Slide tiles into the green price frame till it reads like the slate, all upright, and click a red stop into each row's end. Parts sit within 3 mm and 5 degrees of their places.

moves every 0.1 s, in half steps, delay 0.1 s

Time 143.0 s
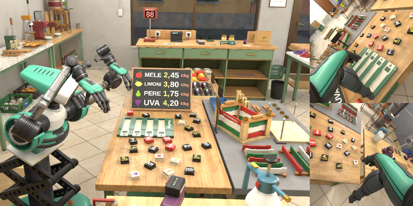C520 R438623568500600500593500464096t515488623i521606624m504606625r487607622l472604602e373634533 L453630660500600501406499535096t515512623i521394624m504394625r487393622l472396602e433638731

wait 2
Li501500500r500511501l500502501
Li502500500m501500500r500542494l502524507
Li502500500m502500500r502563467l506554496
Lr503549448l507560468
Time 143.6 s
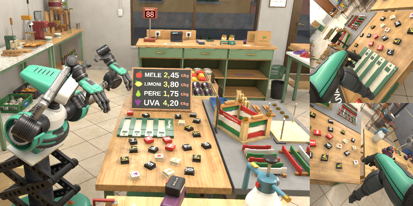C520 R438623568500600500593500464096t515488623i521606624m504606625r487607622l472604602e373634533 L453630660500600501406499535096t515512623i523395624m505394625r487425619l473412608e433638731

Ll505537455
Ll501510466
Ll500500486
Li500502501r500499495l500499494
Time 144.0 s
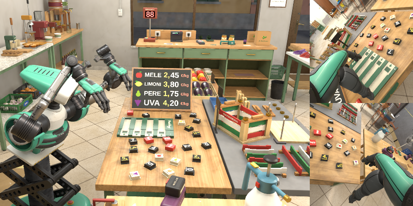C520 R438623568500600500593500464096t515488623i521606624m504606625r487607622l472604602e373634533 L453630660500600501406499535096t515512623i523394624m506394625r490460571l479462564e433638731

L506502501t500494501i500509501m500506500
L518508505500498500500t500489501i500514501m500512500r500500497
L538520510500496500500t500488501i501512500m500512500
L560530515500494500500t500487500i501510500m500512500
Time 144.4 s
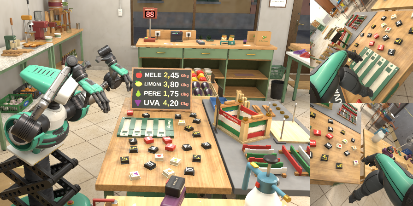C520 R438623568500600500593500464096t515488623i521606624m504606625r487607622l472604602e373634533 L456631661500600501406499534084t515504624i523407626m506403625r490460566l479461560e433639732

L581540522500494500500t500488500i500511500m500512500
L597548527500492500500t500487500i500510500m500512500
L605552529498492499500t500496500i500501500m500501500
L608554528499490497500t500489499i500504499m500504499r500500498l500499498e499528513
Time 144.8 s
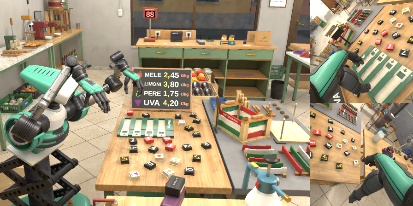C520 R438623568500600500593500464096t515488623i521606624m504606625r487607622l472604602e373634533 L474640666499600501404499529056t515489624i524419626m506417625r490460566l479461560e434646735

L608554528499490497500t500498500i500502500m500503500r499500500l500499500e500520509
L608552528499490497500t500495500i500504500m500505500r500500499
L608554528499490497500t501488499i499507500m500508499r500499498l501500498
L606554527501492498500t500502500i500499500m501501500r500500501l501501500
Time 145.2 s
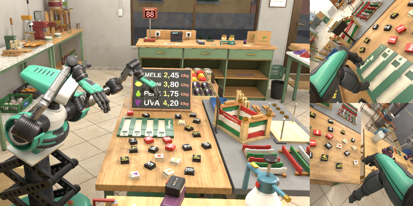C520 R438623568501600500593500464096t515488623i521606624m504606625r487607622l472604602e373634533 L498652672499600500403499523047t515483624i524422625m506421625r490460565l478460559e434651736

L606554527501492498500i500497500
L607554525499490497500
L607554525499490497500
L606554527499492497500t500501500
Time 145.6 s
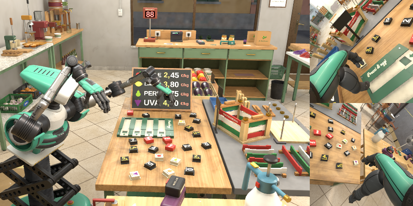C520 R438623568500600500593500464096t515488623i521606624m504606625r487607622l472604602e373634533 L521664678499600500401499517050t515485624i524421625m507421625r490460566l479461559e439654731

L598552525499492497500e523504458
L585548520499492497500
R497498501 L561536514500494496500
L536526509499496497500
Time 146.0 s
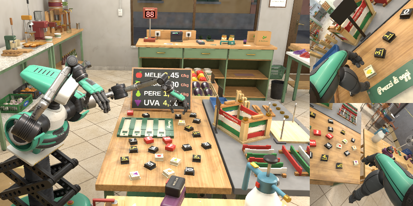C520 R438623568500600500593500464096t515488623i521606624m504606625r487607622l472604602e373634533 L541676683499600500401499511050t515486624i524421625m507421625r490460566l479461559e445655722

L519512506
hold
L501498498
hold
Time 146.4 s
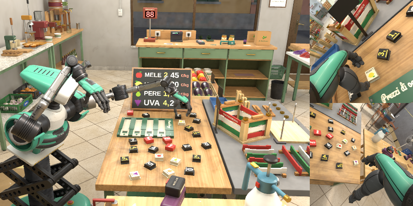C520 R438623568500600500593500464096t515488623i521606624m504606625r487607622l472604602e373634533 L544678684499600500401499510050t515486624i524421625m507421625r490460566l479461559e446656718

hold
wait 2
L500496500
hold
hold
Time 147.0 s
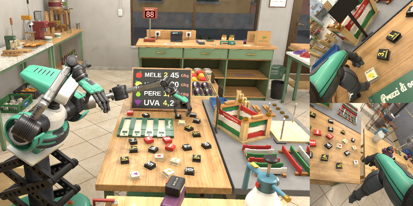C520 R438623568500600500593500464096t515488623i521606624m504606625r487607622l472604602e373634533 L544678684500600500401500510050t515486624i524421625m507421625r490460566l479461559e446656718

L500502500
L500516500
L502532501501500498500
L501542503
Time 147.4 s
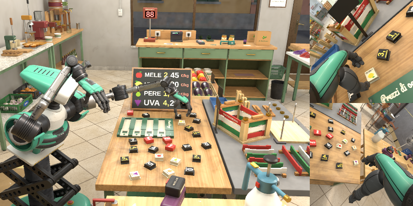C520 R438623568500600500593500464096t515488623i521606624m504606625r487607622l472604602e373634533 L544679683500600500401500510050t515486624i524421625m507421625r490460566l479461559e446657718

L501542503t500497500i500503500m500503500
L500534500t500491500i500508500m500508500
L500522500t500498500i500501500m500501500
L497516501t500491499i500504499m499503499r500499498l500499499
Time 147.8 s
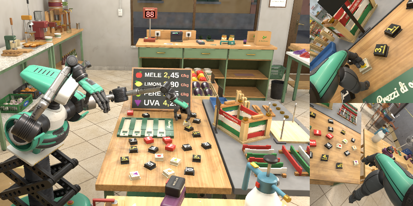C520 R438623568500600500593500464096t515488623i521606624m504606625r487607622l472604602e373634533 L545687684501600500401501510044t515483624i524424625m507425625r490460566l479461559e446661721

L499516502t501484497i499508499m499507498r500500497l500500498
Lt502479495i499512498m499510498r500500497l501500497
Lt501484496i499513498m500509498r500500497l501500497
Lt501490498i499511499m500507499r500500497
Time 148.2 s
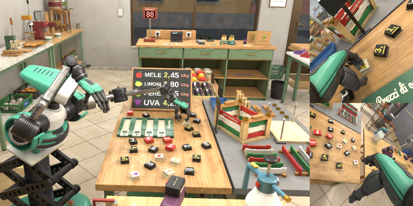C520 R437623568501600500593500464096t515488623i521606624m504606625r487607622l472604602e373634533 L545688684502600499401502510022t516466622i523428624m506432623r490460564l479461557e445661721

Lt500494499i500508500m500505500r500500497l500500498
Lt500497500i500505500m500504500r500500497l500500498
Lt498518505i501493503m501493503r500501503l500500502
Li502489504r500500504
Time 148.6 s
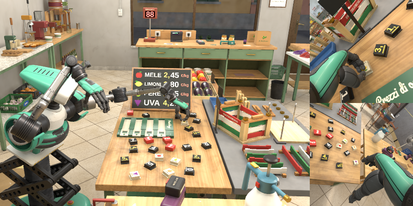C520 R437623568501600500593500464096t515488623i521606624m504606625r487607622l472604602e373634533 L545688684502600499401502510001t517456619i523440623m506440622r490460560l479461554e445661721

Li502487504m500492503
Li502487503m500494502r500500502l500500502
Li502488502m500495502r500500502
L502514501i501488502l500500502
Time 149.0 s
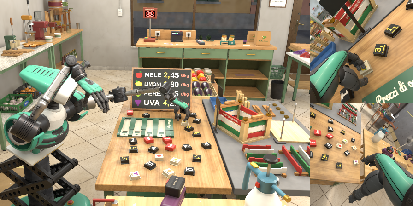C520 R437623568501600500593499465096t515488623i521606624m504606625r487607622l472604602e373634533 L544688684502600500401502510025t515474625i523435625m506433625r490460564l479461557e445661722

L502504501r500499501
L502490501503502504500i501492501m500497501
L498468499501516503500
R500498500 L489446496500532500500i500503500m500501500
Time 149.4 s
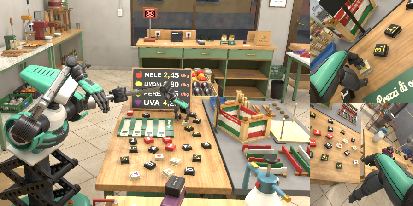C520 R438623568500600500593500464096t515488623i521606624m504606625r487607622l472604602e373634533 L545687684501600500401501511033t515475625i524425627m506429626r490460566l479461559e446661721

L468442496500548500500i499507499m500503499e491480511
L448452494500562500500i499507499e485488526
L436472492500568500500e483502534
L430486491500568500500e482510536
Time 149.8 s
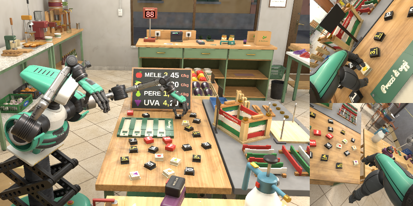C520 R438623568501600500593500464096t515488623i521606624m504606625r487607622l472604602e373634533 L539676683501600500410500543030t515475625i524430626m506431626r490460566l479461559e444658723

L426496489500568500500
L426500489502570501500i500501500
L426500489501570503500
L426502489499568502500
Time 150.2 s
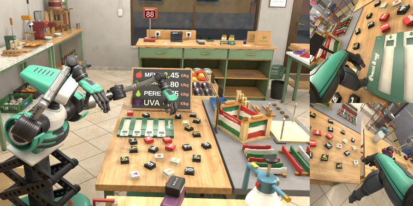C520 R438623568500600500593500464096t515488623i521606624m504606625r487607622l472604602e373634533 L523674680501600501442500582029t515475625i524431626m506431625r490460566l479461559e441660730

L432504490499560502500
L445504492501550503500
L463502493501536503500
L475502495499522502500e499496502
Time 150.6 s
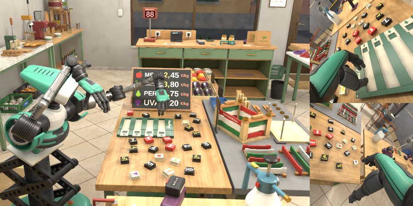C520 R438623568500600500593500464096t515488623i521606624m504606625r487607622l472604602e373634533 L509675678501600500483500599029t515475625i524432626m506431625r490460566l479461559e440662732

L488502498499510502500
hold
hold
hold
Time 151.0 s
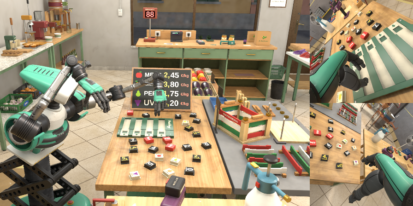C520 R438623568501600500593500464096t515488623i521606624m504606625r487607622l472604602e373634533 L506675678500600500493500600029t515475625i524432626m506431625r490460566l479461559e439662732

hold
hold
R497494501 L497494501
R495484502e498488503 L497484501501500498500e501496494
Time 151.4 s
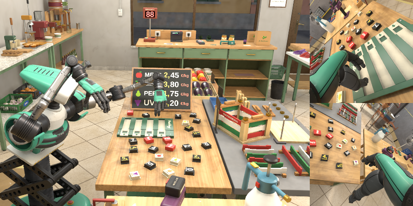C520 R438623568500600500593500464096t515488623i521606624m504606625r487607622l472604602e373634533 L506675678500600500493500600029t515475625i524432626m506431625r490460566l479461559e440662732

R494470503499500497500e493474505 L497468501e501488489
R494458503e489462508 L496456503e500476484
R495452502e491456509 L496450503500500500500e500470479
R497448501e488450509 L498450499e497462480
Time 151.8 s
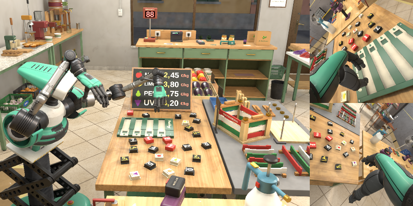C520 R437615569502600500593499465096t515488623i521606624m504606625r487607622l472604602e372629534 L506667678501600500493500600029t515475625i524432626m506431625r490460566l479461559e440659730

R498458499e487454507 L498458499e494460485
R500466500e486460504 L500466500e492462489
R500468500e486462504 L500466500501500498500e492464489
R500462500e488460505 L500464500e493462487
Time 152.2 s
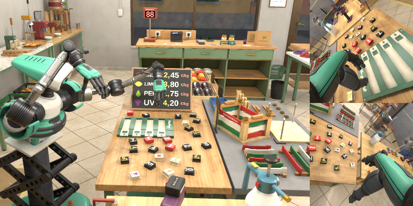C520 R436606569502600500593499464096t515488623i521606624m504606625r487607622l472604602e369619536 L506658678501600500493500600029t515475625i524432626m506431625r490460566l479461559e439651726

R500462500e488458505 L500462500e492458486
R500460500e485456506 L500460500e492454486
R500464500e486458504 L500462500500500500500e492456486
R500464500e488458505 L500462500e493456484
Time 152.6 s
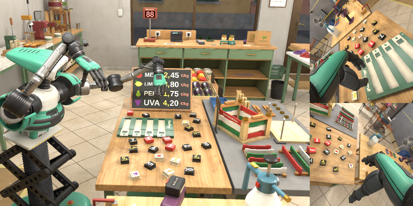C520 R436597569502600500593499464096t515488623i521606624m504606625r487607622l472604602e366609537 L506649678502600500493500600029t515475625i524432626m506431625r490460566l479461559e437641723

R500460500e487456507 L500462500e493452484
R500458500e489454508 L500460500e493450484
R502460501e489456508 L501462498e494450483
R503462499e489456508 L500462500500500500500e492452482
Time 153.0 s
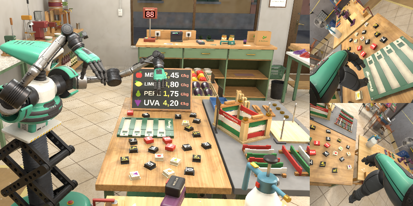C520 R436589569501600500593499464096t515488623i521606624m504606625r487607622l472604602e364599539 L506641678501600500493500600029t515475625i524432626m506431625r490460566l479461559e436631720

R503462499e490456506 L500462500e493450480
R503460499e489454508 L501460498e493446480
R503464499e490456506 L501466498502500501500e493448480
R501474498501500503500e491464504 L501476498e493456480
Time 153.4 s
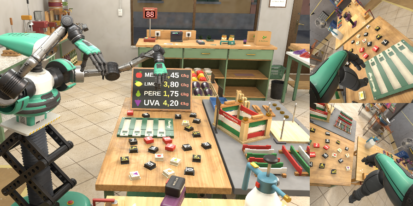C520 R437580569502600500593499464096t515488623i521606624m504606625r487607622l472604602e362589540 L506632678501600500494500600029t515475625i524432626m506431625r490460566l479461559e434620716

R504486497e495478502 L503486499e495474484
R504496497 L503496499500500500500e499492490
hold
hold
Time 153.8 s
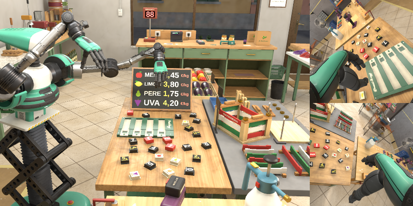C520 R437578568500600500593500464096t515488623i521606624m504606625r487607622l472604602e360584541 L506631678500600500494500600029t515475625i524432626m506431625r490460566l479461559e433614712

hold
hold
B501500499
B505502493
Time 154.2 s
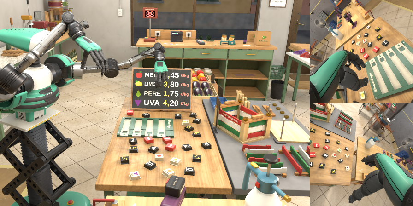C520 R438578568500600500593500464096t515488623i521606624m504606625r487607622l472604602e361584541 L506630678500600500494500600029t515475625i524432626m506431625r490460566l479461559e433614712

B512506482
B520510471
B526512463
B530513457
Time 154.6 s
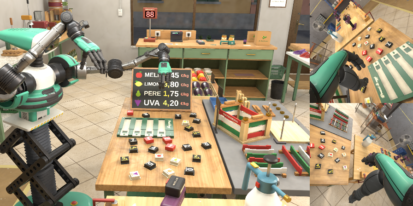C520 R438578562501600500591500458096t515488623i521606624m504606625r487607622l472604602e360584540 L514630667501600500500500600029t515475625i524432626m506431625r490460566l479461559e442614708

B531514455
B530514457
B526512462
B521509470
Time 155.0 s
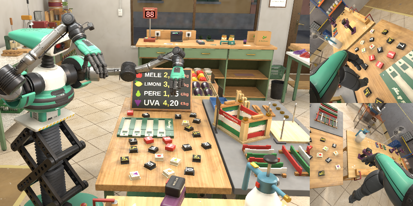C520 R441578549500600500585500447096t515488623i521606624m504606625r487607622l472604602e360584537 L530630643500600500513500599029t515475625i524432626m506431625r490460566l479461559e462614693

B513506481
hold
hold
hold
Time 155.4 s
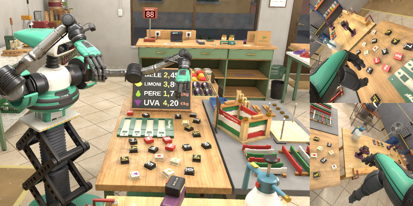C520 R442578544500600500582500443096t515488623i521606624m504606625r487607622l472604602e360584536 L535631634500600500518500598029t515475625i524432626m506431625r490460566l479461559e471614685

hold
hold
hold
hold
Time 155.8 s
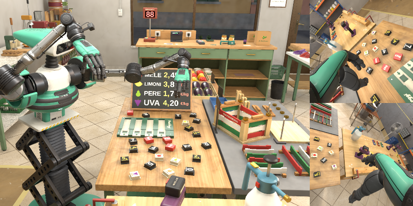C520 R441578545500600500582500443096t515488623i521606624m504606625r487607622l472604602e360584536 L534630634500600500518500598029t515475625i524432626m506431625r490460566l479461559e471614686

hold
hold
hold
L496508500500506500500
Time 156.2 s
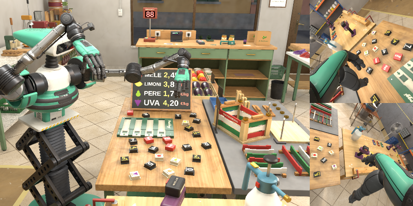C520 R441578545500600500582500443096t515488623i521606624m504606625r487607622l472604602e360584536 L534630635501600500518500598029t515475625i524432626m506431625r490460566l479461559e471614686

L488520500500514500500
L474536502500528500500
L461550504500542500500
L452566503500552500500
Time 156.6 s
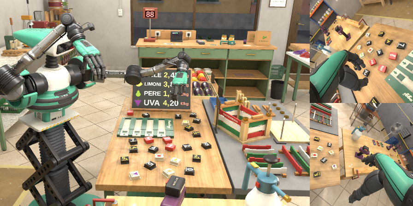C520 R441578545500600500582500443096t515488623i521606624m504606625r487607622l472604602e360584536 L530636635501600500532500595029t515475625i524432626m506431625r490460566l479461559e471617686

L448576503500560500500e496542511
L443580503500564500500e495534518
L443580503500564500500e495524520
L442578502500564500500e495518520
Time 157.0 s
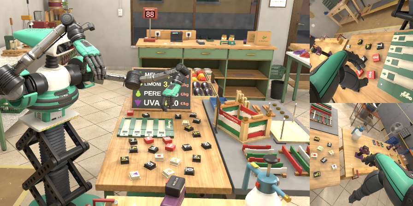C520 R441578545500600500582500443096t515488623i521606624m504606625r487607622l472604602e360584536 L519652635501600500570499571029t515475625i524432626m506431625r490460566l479461559e470626689

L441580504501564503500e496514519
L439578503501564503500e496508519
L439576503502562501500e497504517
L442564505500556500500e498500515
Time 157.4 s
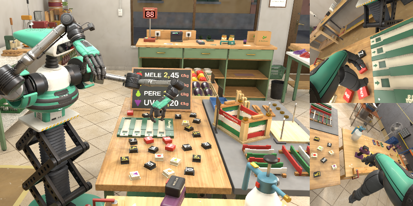C520 R441578545500600500582500443096t515488623i521606624m504606625r487607622l472604602e360584536 L506669636501600500595499531029t515475625i524432626m506431625r490460566l479461559e470630694

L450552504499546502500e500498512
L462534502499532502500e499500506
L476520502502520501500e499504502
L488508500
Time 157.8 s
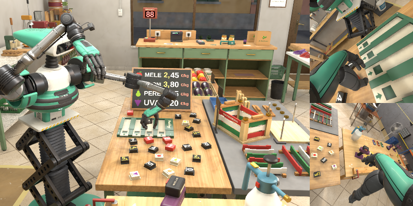C520 R441578545500600500582500443096t515488623i521606624m504606625r487607622l472604602e360584536 L496679637500600500600500501029t515475625i524432626m506431625r490460566l479461559e469630697

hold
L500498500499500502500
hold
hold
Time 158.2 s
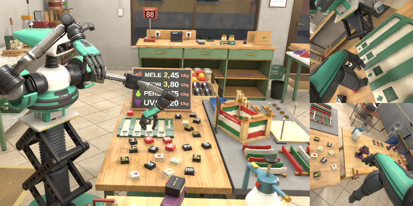C520 R441578545500600500582500443096t515488623i521606624m504606625r487607622l472604602e360584536 L495680637500600500600500499029t515475625i524432626m506431625r490460566l479461559e469630697

L500494491500494500500t500502500i500498500m500498500
L504488481500484500500t500508500i500492500m500492500
L508480461500468500500t500510500i500489500m500490500
L512476442500452500500m500492500
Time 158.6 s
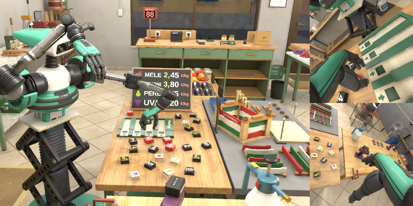C520 R441578545500600500582500443096t515488623i521606624m504606625r487607622l472604602e360584536 L496678634499600500600501508039t515480625i524427626m506426625r490460566l479461559e469630696

L517478425500438500500
L519482412500430500500
L519488405498428499500e503494474
L520494403498426499500
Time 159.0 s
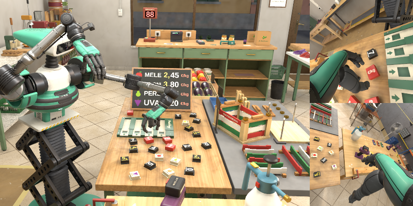C520 R441578545500600500582500443096t515488623i521606624m504606625r487607622l472604602e360584536 L499674617499600501586500552050t515485625i524421626m506421625r490460566l479461559e470630689

L521498404498426499500
L521500404498426499500
L520504403498426499500
L519508405498426499500
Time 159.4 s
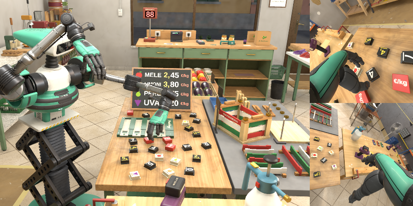C520 R441578545500600500582500443096t515488623i521606624m504606625r487607622l472604602e360584536 L504674596499600501546500589050t515485625i524421626m506421625r490460566l479461559e470629683

L517514416499434497500
L516516431497446496500e498494471
L510514453497462498500
L506510473498476499500
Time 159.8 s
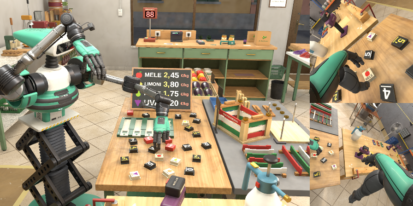C520 R441578544500600500582500443096t515488623i521606624m504606625r487607622l472604602e360584536 L507677579499600500503500600050t515485625i524421626m506421625r490460566l479461559e469629676

L502508488499488497500
L502502497499496497500
hold
hold
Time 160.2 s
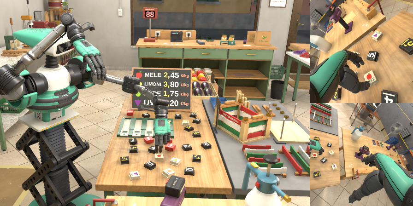C520 R441578545500600500582500443096t515488623i521606624m504606625r487607622l472604602e360584536 L508678577500600500495500600050t515485625i524421626m506421625r490460566l479461559e468629674

hold
hold
L499502502
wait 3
L500514504
